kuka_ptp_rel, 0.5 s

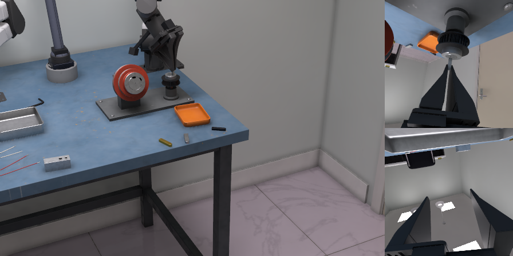R joints -46 -75 169 16 30 -20, 273 -318 117, 95 27 -17, -28 96 -5, 75. L joints 25 -26 134 39 122 39, 320 252 110, 64 29 -71, -40 91 0, 5. Camera 1924 -452 867, -79 38 -48, 44 90 -1

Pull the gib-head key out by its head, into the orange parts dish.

L: PTP_REL {A1 -0.02, A2 0.08, A3 -8.38, A4 7.97, A5 -0.23, A6 0.04}
L: GRIP(3.1)
